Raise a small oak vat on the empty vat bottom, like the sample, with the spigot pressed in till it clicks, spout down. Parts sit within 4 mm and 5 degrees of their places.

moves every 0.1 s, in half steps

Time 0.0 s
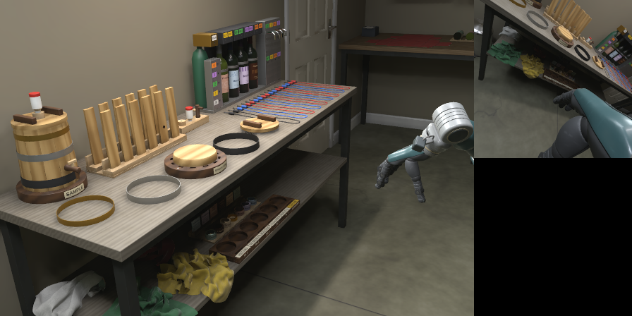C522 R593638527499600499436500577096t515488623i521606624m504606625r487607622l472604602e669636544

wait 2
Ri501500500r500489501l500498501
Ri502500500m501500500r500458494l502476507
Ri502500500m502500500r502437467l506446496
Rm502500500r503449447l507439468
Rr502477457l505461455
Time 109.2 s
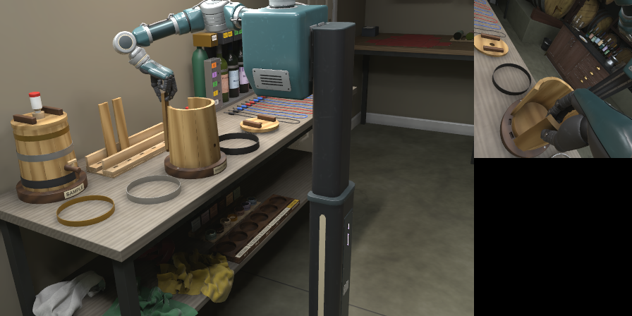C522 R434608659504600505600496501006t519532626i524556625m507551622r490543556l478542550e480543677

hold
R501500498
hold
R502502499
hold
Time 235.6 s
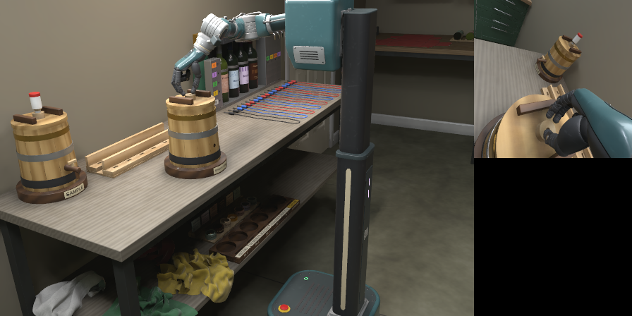C522 R454601654501600500403501476025t515530623i524570625m506570625r490540566l478539559e505564738

R506470498t500482501i500505500m500507500
R508458498t500493500i499498500m500498500
R506464498t500503500i499496500m500495500
R503480497t500506500
Rt500506500
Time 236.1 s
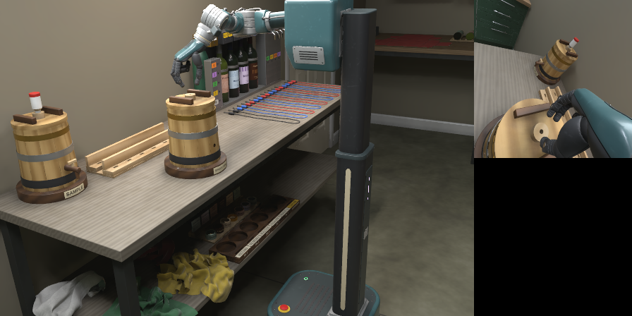C522 R455594654500600500403500476033t515522624i523570625m506570625r490540566l478539559e505559738

R499500498i500499500
hold
R502498499t500497500i500503500m500504500
R501486510t500491500i500509500m500509500
R499474527500502500500
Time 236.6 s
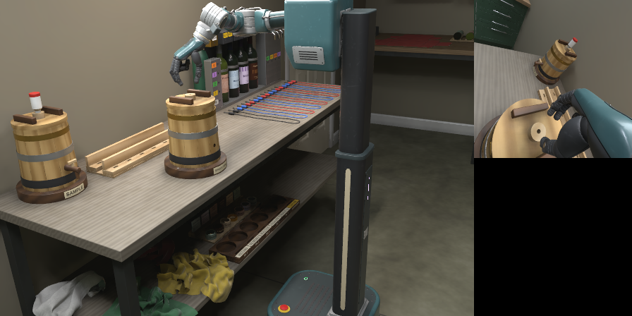C522 R455592656500600501403500476041t515519624i523575625m506576625r490540566l479539559e505559739

R497480559500506500500
R494492588500508500500
R492500603498510501500
R492500603500512500500
R493500601500512500500e554498562
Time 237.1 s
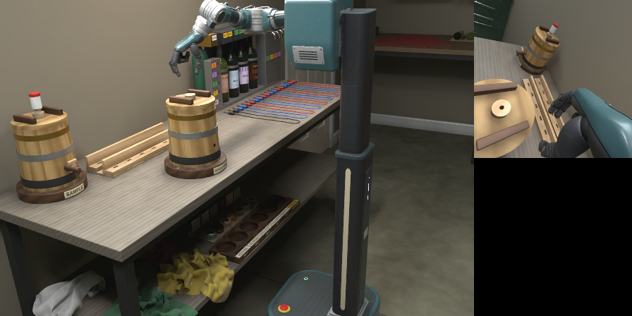C522 R452591681500600500401500485048t515515624i523578625m506578625r490540566l479539559e515559754

R491498600500510500500
R491500600502510499500
R491500600502510499500
R489500600500510500500
R489500600500512500500
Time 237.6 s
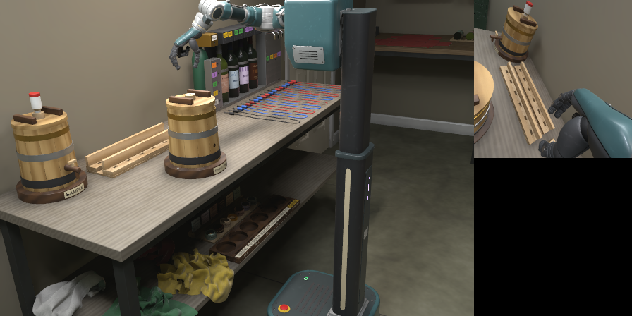C522 R449591709501600500400501495048t515515624i523578625m506578625r490540566l479539559e529559768

R491508600501512502500
R492518597502510501500e547504529
R493536591502510499500
R493552583500510500500
R493568574500510500500
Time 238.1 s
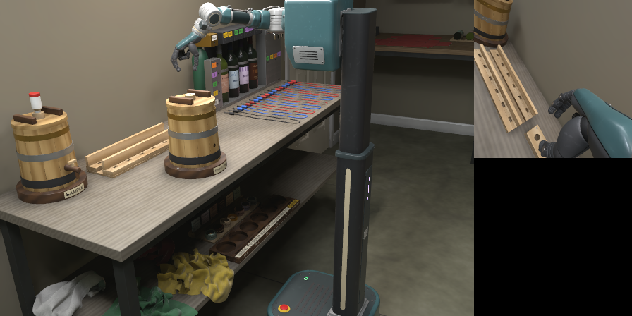C522 R446600734501600499400501505048t515515624i523578625m506579625r490540566l479539559e541562775

R493576568502510501500
R496580563502508501500
R496580563500508500500
R496578563500510500500e516526500
R496578563502510501500e512522499
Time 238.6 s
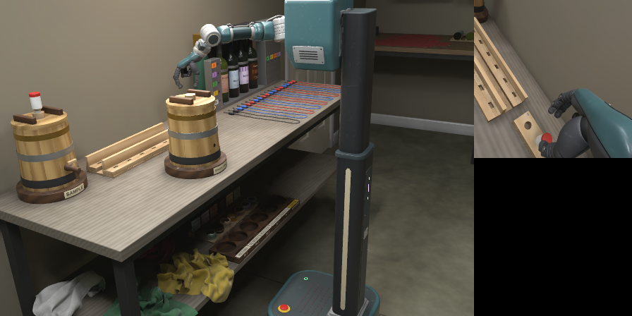C522 R444622753501600500401501513048t515515624i523578625m506579625r490540566l479539559e547571776

R495578561502508501500
R495576559500508500500
R496560549500506500500
R498542533501506502500
R500520515
